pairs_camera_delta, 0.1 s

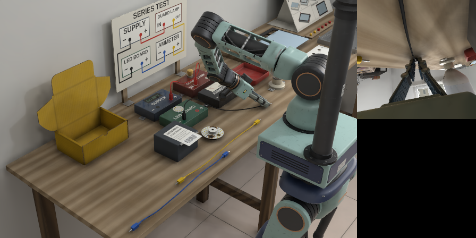R 348 -69 2081, 72 40 57, -35 -51 79, 11. Base. Camera 1090, 0 -84 -54

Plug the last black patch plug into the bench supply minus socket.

position x=+1 y=+4 z=+0 rotation rx=-0.5 ry=+0.1 rz=+0.3 grip=-11 | base forward=+0 left=+0 turn_left=+0.0
